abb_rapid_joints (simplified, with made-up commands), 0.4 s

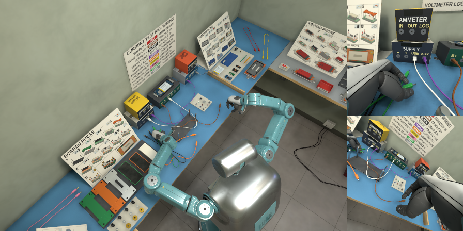R joints 149 72 -79 123 -84 100 -125, 468 -309 223, 0 4 -100, 100 -7 0, 11, tips 15 29 124, 16 65 126, 7 44 75. L joints 113 28 -99 95 -141 65 -45, 729 70 14, 39 -51 -76, -79 -61 0, 8, tips 16 -31 124, 15 -64 125, 6 -44 74. Torso joints 91. Base. Camera 65 501 1474, 41 -34 -85, -65 -76 -1
T_ROB_R: MoveAbsJ [148.8,72.3,-79.2,122.7,-83.7,100.1,-124.7], v10, fine, tool0;
T_ROB_R: g_MoveTo 10.7;
T_ROB_R: Set_thumb [15.0,28.6,124.1];
T_ROB_R: Set_index [15.5,65.1,125.6];
T_ROB_R: Set_middle [6.6,43.5,74.5];
T_ROB_L: MoveAbsJ [113.2,27.9,-98.9,94.8,-140.5,64.5,-45.5], v10, fine, tool0;
T_ROB_L: g_MoveTo 8.2;
T_ROB_L: Set_thumb [16.1,-30.6,124.5];
T_ROB_L: Set_index [15.4,-63.9,125.3];
T_ROB_L: Set_middle [6.4,-43.7,74.2];
Set_torso [90.7];
Set_base [0.0,0.0,0.0];

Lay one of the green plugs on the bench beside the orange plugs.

T_ROB_R: g_MoveTo 10.8;
T_ROB_R: Set_thumb [15.2,28.5,124.1];
T_ROB_R: Set_index [15.4,65.0,125.6];
T_ROB_R: Set_middle [6.6,43.5,74.7];
T_ROB_L: MoveAbsJ [113.2,27.9,-98.9,94.7,-140.5,64.5,-45.5], v10, fine, tool0;
T_ROB_L: g_MoveTo 0.0;
T_ROB_L: Set_thumb [15.2,-37.9,124.7];
T_ROB_L: Set_index [15.4,-57.3,125.5];
T_ROB_L: Set_middle [6.3,-43.8,73.6];
